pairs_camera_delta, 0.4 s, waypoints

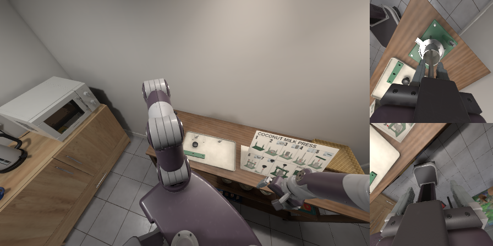R 373 311 533, 0 62 79, 68 58 -45, 94. L -145 45 886, 0 62 79, -23 -77 60, 30. Base. Head 47 52. Camera 876, 0 -61 -79

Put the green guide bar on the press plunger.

R: position x=+0 y=+0 z=+0 rotation rx=+0.1 ry=+0.0 rz=+0.0 | L: position x=+1 y=-4 z=-6 rotation rx=+0.1 ry=+0.0 rz=+0.0 | base forward=+0 left=+0 turn_left=+0.0
